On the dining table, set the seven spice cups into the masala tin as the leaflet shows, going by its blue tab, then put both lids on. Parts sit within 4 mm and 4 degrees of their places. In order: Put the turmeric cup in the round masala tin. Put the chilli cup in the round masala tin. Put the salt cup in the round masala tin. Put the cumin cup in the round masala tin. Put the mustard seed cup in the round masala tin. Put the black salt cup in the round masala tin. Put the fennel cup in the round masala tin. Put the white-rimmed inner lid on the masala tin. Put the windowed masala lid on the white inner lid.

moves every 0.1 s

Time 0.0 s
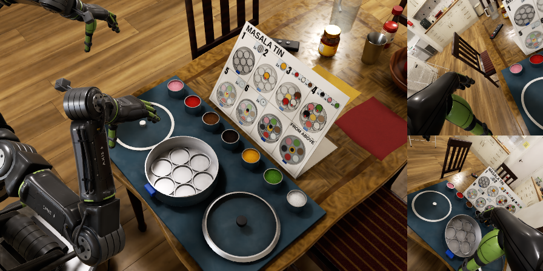C552 R460713425500600499563501578096t515488623i521606624m504606625r487607622l472604602e449720355 L429720519500600500437500422096t515512623i521394624m504394625r487393622l472396602e347692536

R499499500 L499499500
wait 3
Re502503503 Le502500499
hold
hold
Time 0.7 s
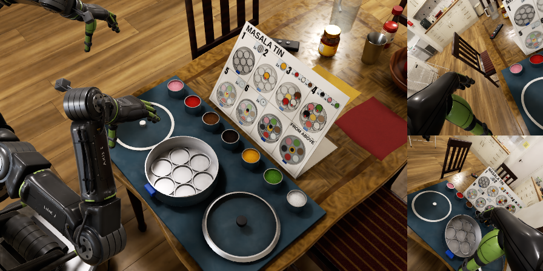C552 R460712425500600500563500578096t515488623i521606624m504606625r487607622l472604602e450720356 L429720519500600500437500422096t515512623i521394624m504394625r487393622l472396602e347692536

hold
R498499501e502503503 Le501499499
Re503503503
hold
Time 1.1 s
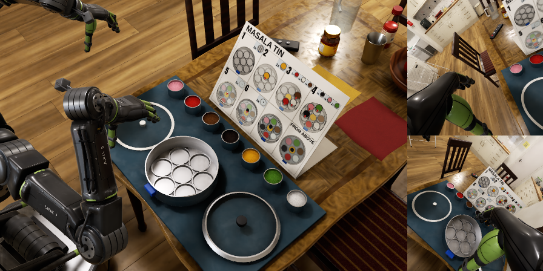C552 R460713425500600499563500578096t515488623i521606624m504606625r487607622l472604602e451721357 L429720519500600500437500422096t515512623i521394624m504394625r487393622l472396602e347692536

R499499501
Re502503503 Le501500500
hold
hold
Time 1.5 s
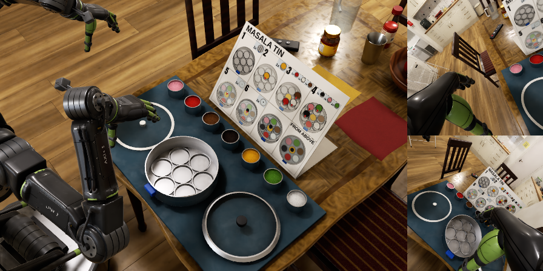C552 R460712425500600499563500578096t515488623i521606624m504606625r487607622l472604602e451721358 L429720519500600500437500422096t515512623i521394624m504394625r487393622l472396602e347692536

R499500501e502505503 Le501500499
R499499501500499500500e503505503
Re503504503
hold
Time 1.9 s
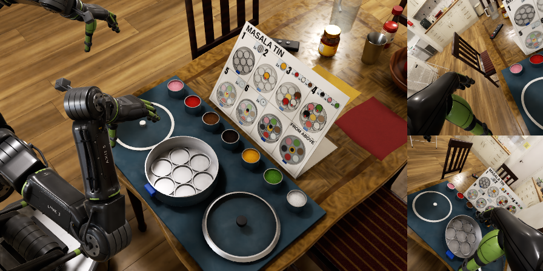C552 R460713425500600499562501578096t515488623i521606624m504606625r487607622l472604602e452722359 L429720519500600500437500422096t515512623i521394624m504394625r487393622l472396602e347692536

Re503503503
hold
hold
hold
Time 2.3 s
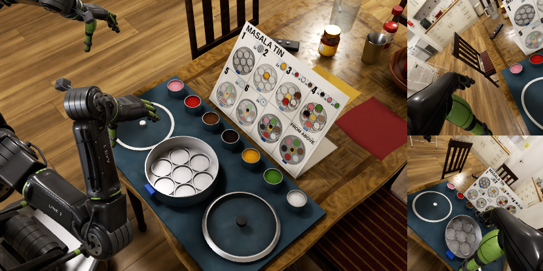C552 R460713425500600499563501578096t515488623i521606624m504606625r487607622l472604602e453723360 L429720519500600500437500422096t515512623i521394624m504394625r487393622l472396602e347692536

hold
hold
B500495498
B500487496
B499478493
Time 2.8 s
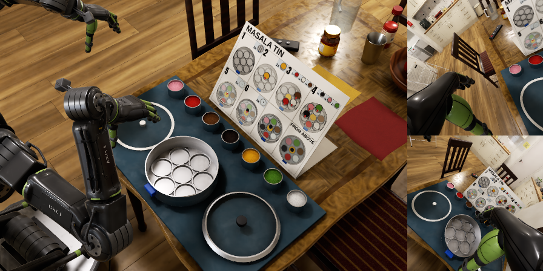C552 R461712423500600499563501578096t515488623i521606624m504606625r487607622l472604602e454723357 L430720518501600499437500423096t515512623i521394624m504394625r487393622l472396602e350692534

B499470489
B498462486
B498455484
B498450483
